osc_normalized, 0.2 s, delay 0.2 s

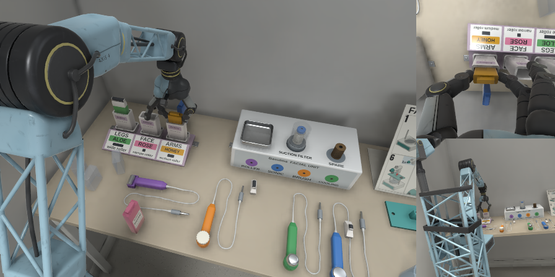R 708 207 144, -1 2 -100, -29 96 2, 46, tips 0 -36 176, 30 95 176, 0 34 178, -30 95 177. Camera 163 -264 831, 56 34 -75, 52 -86 -1

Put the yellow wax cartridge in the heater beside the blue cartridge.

[0.005, 0.003, 0.013, 0.000, 0.000, 0.000, 0.34, 0.000, -0.103, 0.021, 0.000, 0.000, 0.000, 0.000, 0.151, 0.039, 0.000, 0.000, 0.000]
